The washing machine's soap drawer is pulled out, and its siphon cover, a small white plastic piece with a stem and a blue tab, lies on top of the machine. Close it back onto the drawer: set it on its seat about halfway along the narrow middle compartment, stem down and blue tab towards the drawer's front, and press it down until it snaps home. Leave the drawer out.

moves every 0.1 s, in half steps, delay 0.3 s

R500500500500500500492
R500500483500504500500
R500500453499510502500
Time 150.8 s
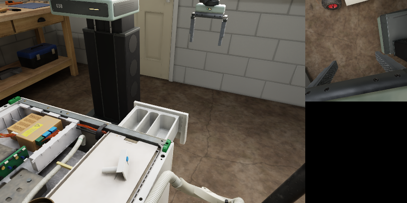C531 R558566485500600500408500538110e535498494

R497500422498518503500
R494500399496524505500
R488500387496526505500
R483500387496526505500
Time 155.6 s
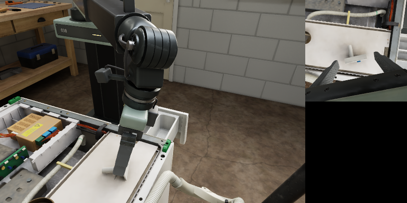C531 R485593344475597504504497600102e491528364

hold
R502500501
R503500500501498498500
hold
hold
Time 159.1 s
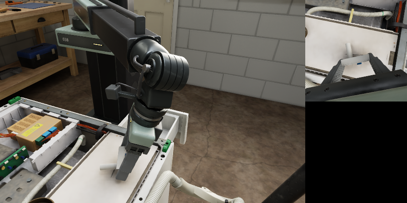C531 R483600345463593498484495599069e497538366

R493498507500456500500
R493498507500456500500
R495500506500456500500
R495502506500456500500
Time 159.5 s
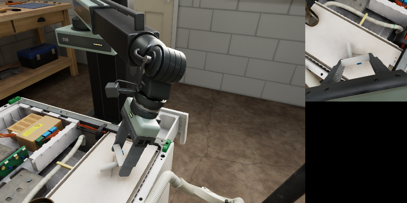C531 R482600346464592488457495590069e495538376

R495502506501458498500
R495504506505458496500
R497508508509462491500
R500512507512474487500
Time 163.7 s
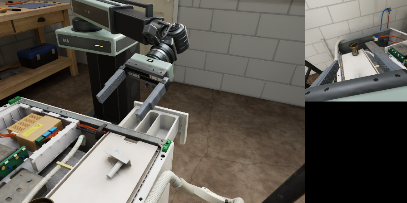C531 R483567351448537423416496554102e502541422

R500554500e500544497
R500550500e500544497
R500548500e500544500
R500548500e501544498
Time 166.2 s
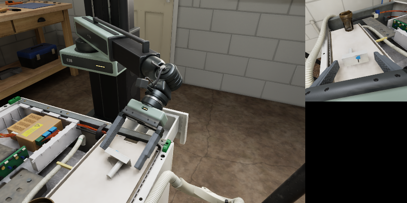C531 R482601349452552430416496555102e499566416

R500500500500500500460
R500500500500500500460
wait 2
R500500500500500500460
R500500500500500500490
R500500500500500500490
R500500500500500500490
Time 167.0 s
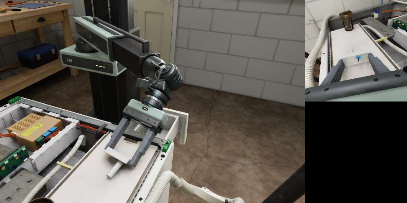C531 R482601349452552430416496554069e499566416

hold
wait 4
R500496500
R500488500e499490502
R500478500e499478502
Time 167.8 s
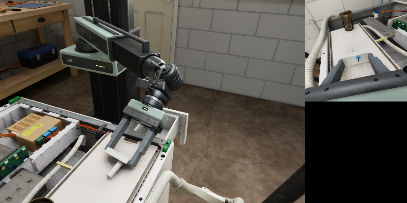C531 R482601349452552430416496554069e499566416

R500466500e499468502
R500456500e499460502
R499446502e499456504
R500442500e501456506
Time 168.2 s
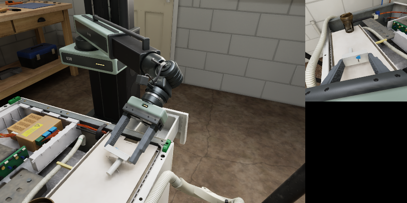C531 R482597349452552430416496554069e499561416

R500444500e502456504
R500450500e499456502
R500448500e499456502
R500450500e499456502
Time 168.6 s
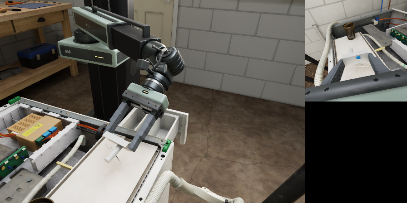C531 R482585349451551429416496555069e500551417

R500452500e499456502
R500450500e499456502
R500450500e499456502
R500450500e499456502
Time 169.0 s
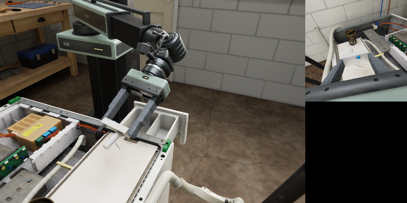C531 R482575349451551429416496555069e500541417

R500452500e499456502
R500450500e499456502
R500450500e499456502
R500452500e499456502
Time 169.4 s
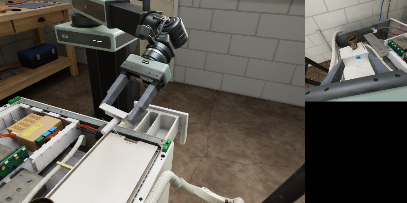C531 R482564349451551429416496555069e500531417

R500458500e497456500
R499468502e496462499
R499482502e497480500
hold
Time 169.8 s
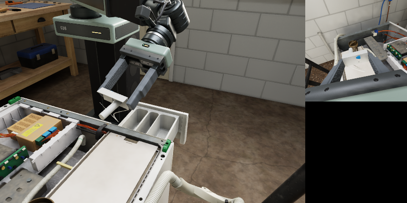C531 R482556349452552429416496555069e500521417

hold
R497516508501506488500
R494534518504512474500
R493550530505518462500
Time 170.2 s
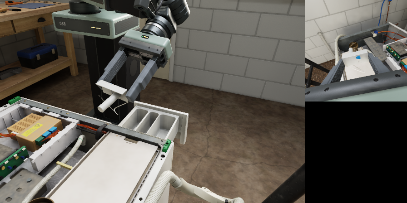C531 R482554349452552430416496554069e499519417

R495556538508522454500
R499558542510526453500
R504556542510528453500
R508550543511528454500
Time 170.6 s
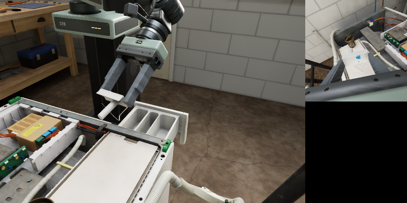C531 R480563355459566437425515565069e494519418

R509546546511530454500
R513542547513530455500
R518538547514530456500
R519532548514532456500
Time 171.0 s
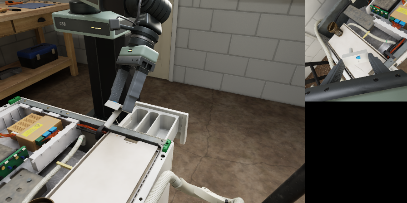C531 R482574365473582450450532580069e487519419

R520526547516532457500
R525522548518532458500
R529516548518532458500
R529510546518532461500
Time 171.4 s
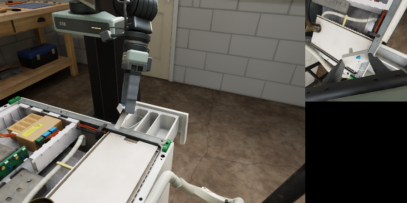C531 R487582377494594466486533593069e479519421

R529504546520532462500
R532500545523532462500
R533494543523532462500
R527490537521528468500
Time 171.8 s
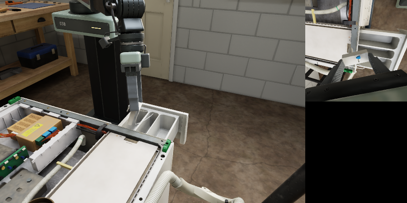C531 R492583385513596476515522597069e472519423

R522490528516520477500
R513494517509510487500
hold
hold
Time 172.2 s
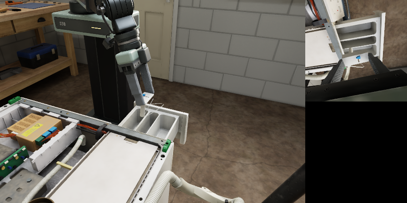C531 R498582394531594486537501593069e467519425

R500500497500500500500
hold
R500508500e499510502
R499524502e500524503
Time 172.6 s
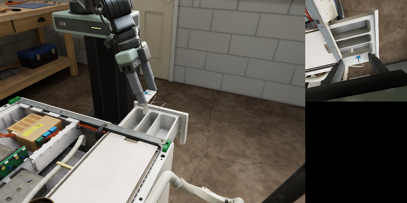C531 R499581394533593487538499592069e466519425

R500540500e502538501
R500552500e506544499
R500558500e507546497
R500556500e506544499
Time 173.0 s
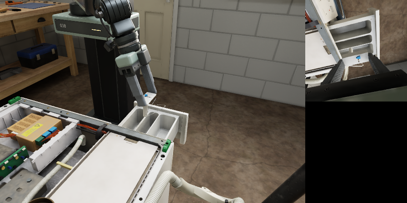C531 R499587394533594487538499592069e466523425

R500554500e503544500
R500552500e500544500
R500546500e496544502
R500532500e492534504
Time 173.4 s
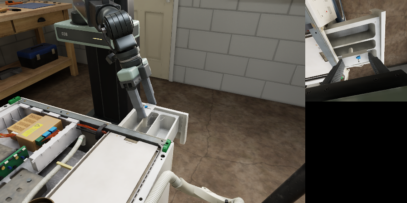C531 R499597394532594488538499592069e467533425

hold
hold
hold
hold
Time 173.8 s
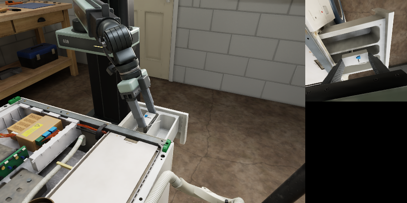C531 R499603394533593487538499592069e466541425

hold
R499500502
hold
hold
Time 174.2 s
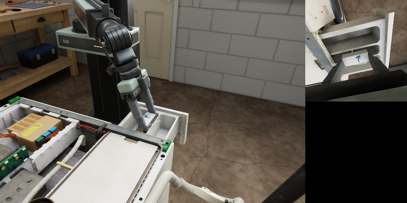C531 R499603394533593487538499592069e466540425

hold
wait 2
R500502500
R499504502
R500504500
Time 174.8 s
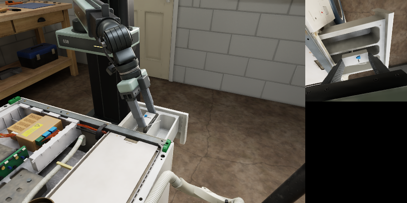C531 R499603394533593487538499592069e466540425

R500504500
R500508500
R500508500
R500508500
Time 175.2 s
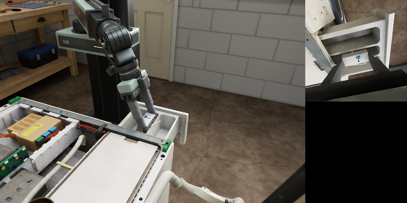C531 R499604394533594487538499592069e466541425

R500508500
R500510500
R500510500
R500510500
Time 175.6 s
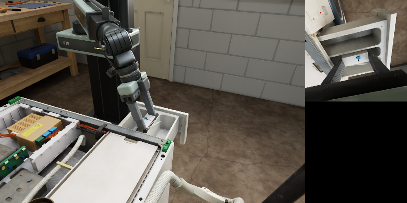C531 R499606394533593487538499592069e466543425

R500510500
R500510500
R500508500
R500508500
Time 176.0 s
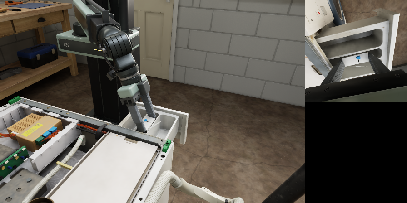C531 R499608394533593487538499592069e466546425

R500508500
R500508500
R500508500
R500510500
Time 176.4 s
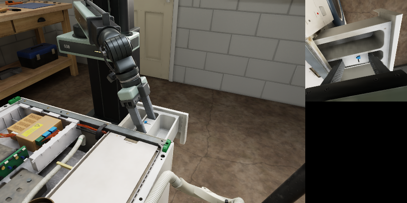C531 R499610395533593487538499592069e466547425

R501502498500500500500
hold
hold
hold
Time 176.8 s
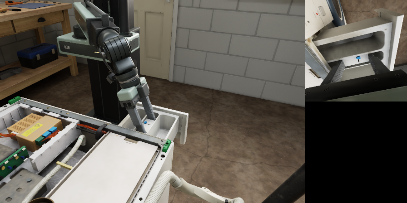C531 R499610395534593486538499592069e465548426

hold
R501502498500500500500
hold
hold
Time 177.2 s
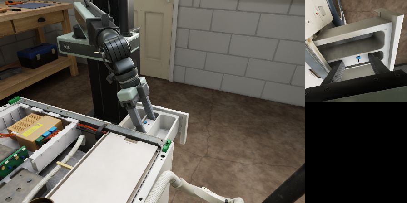C531 R499610395534593487538499592069e465548426

hold
R501502498500500500515
hold
hold
